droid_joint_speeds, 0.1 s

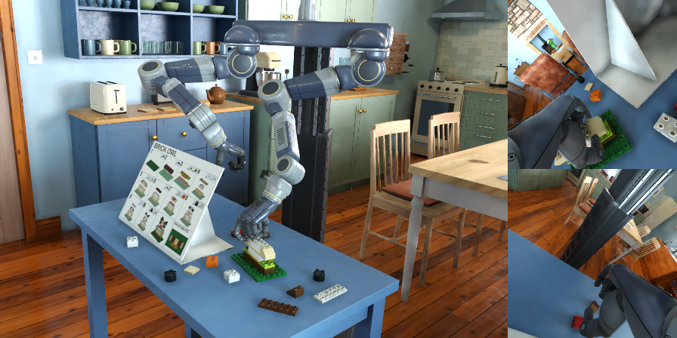R joints 65 77 -119 113 104 -73 -100, 234 -183 187, 0 0 -100, -81 59 0, 26, tips 16 19 107, 16 76 108, 6 44 74, -10 40 66, -21 39 60. L joints -75 68 128 84 -19 -48 -99, 424 -35 61, 0 1 -100, -73 68 1, 16, tips 17 -25 107, 17 -66 108, 6 -45 62, -10 -43 56, -22 -42 51. Torso joints 666. Base. Camera 1590 371 641, -91 -31 -28, -34 94 3

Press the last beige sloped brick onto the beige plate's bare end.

[0.00, 0.00, 0.00, 0.00, 0.00, 0.00, 0.00, 0.73, 0.000, 0.000, 0.000, 0.000, 0.000, 0.000, 0.000, 0.000, 0.000, 0.000, 0.000, 0.000, 0.000, 0.000, 0.000, 0.00, 0.00, 0.00, 0.00, 0.00, 0.00, 0.00, 0.85, 0.000, 0.070, 0.020, -0.010, -0.070, 0.020, 0.000, 0.000, 0.000, 0.000, 0.000, 0.000, 0.000, 0.000, 0.000, 0.000, 0.000, 0.000, 0.00]
